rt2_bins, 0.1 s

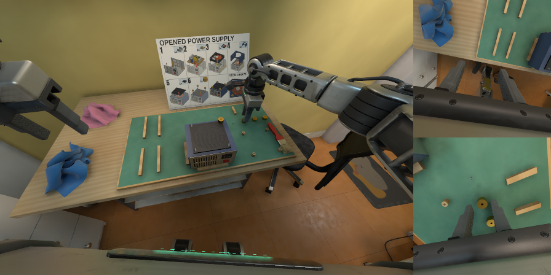R 566 -142 54, 0 0 -100, 100 6 0, 32. L 281 293 260, 16 3 -99, 23 -97 0, 61. Base. Head 3 51. Camera 116 3 458, 62 3 -78, 5 -100 0

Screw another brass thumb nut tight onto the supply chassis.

0 128 128 126 128 128 128 181 128 128 128 128 128 128 114 128 128 128 128 128
